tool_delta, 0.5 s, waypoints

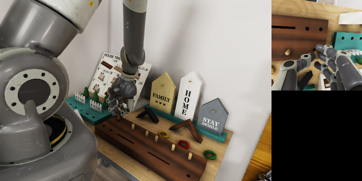R -45 397 706, -16 98 12, -78 -20 60, 8, tips 0 -16 175, 30 6 176, 0 15 178, -30 3 176. Base. Camera 492, 3 38 93, 100 -8 0

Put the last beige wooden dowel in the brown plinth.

R501498504496498500492t500506498i500500500m500491497r500500500 B500500500
